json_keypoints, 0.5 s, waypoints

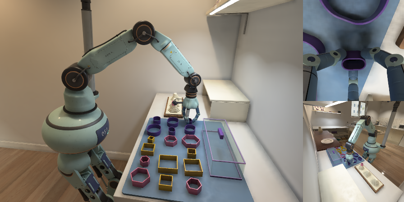R 536 171 31, -1 0 -100, 31 95 0, 30, tips 0 -23 146, 20 11 147, -21 11 147. Base. Camera 476 -740 525, -16 91 -38, 99 17 -2
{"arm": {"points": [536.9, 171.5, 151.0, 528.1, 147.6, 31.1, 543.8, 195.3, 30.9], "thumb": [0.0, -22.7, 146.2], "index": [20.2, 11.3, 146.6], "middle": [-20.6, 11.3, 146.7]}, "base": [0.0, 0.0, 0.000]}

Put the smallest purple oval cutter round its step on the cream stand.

{"arm": {"points": [534.5, 180.1, 187.6, 528.6, 165.1, 67.7, 538.5, 195.0, 67.6], "thumb": [0.0, -10.8, 140.8], "index": [5.2, 4.2, 138.8], "middle": [-4.1, 1.7, 137.7]}, "base": [-0.2, -0.1, 0.000]}
